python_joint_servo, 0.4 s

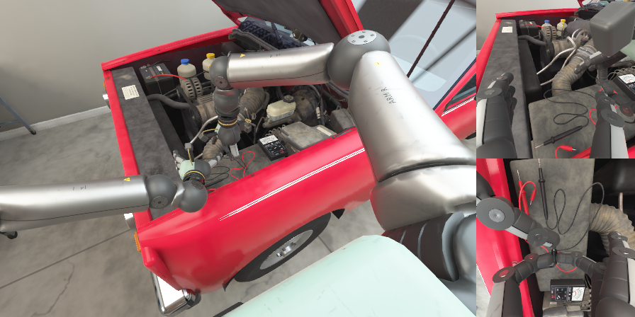R joints 102 32 -113 86 -74 11 139, 594 -216 1113, 1 1 -100, 100 7 1, 2, tips 0 -12 129, 23 86 141, 0 8 130, -23 86 141. L joints 83 13 -113 105 -15 -71 -149, 608 -107 1135, 87 -28 -40, -31 -95 0, 126, tips 0 76 145, 23 -74 147, 0 -74 147, -23 -74 147. Torso joints 923. Base. Head -25 48. Camera 128 -35 1648, 60 -28 -74, -42 -91 0
right.servo_j([1.787, 0.562, -1.971, 1.499, -1.288, 0.194, 2.434])
right.gripper.move(0.002)
right.move_thumb(0.000, -0.012, 0.129)
right.move_index(0.023, 0.086, 0.141)
right.move_middle(0.000, 0.008, 0.130)
right.move_ring(-0.023, 0.086, 0.141)
left.servo_j([1.446, 0.223, -1.965, 1.839, -0.253, -1.239, -2.601])
left.gripper.move(0.126)
left.move_thumb(0.000, 0.076, 0.145)
left.move_index(0.023, -0.074, 0.147)
left.move_middle(0.000, -0.074, 0.147)
left.move_ring(-0.023, -0.074, 0.147)
torso.move(0.923)
base.move(0.000, 0.000, 0.000)
head.move(-0.437, 0.836)

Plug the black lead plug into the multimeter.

right.servo_j([1.795, 0.559, -1.985, 1.502, -1.278, 0.201, 2.438])
right.gripper.move(0.000)
right.move_thumb(0.000, -0.009, 0.127)
right.move_index(0.023, 0.087, 0.141)
right.move_middle(0.000, 0.003, 0.128)
right.move_ring(-0.023, 0.087, 0.141)
left.servo_j([1.447, 0.171, -1.975, 1.790, -0.285, -1.234, -2.550])
